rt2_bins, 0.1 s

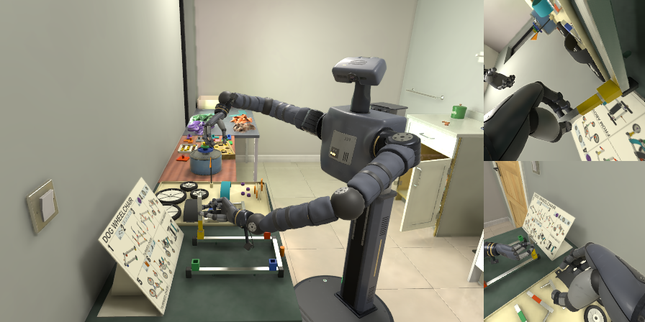R 510 -331 1127, -4 50 -87, 100 9 0, 41, tips 15 19 124, 21 74 126, 4 75 126, -12 75 122, -27 77 109. L 677 -101 939, 91 -42 2, 42 91 2, 8, tips 11 -34 124, 25 -57 126, 5 -57 125, -10 -43 56, -22 -42 51. Base. Camera 1028 875 1523, -44 -83 -35, -89 46 1

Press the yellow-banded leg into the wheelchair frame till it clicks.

0 128 128 128 128 128 128 146 128 128 128 128 128 128 128 128 128 128 128 128 128 128 128 128 128 128 128 128 128 255 128 128 128 128 128 128 128 128 128 128 128 128 128 128 128 128 128 128
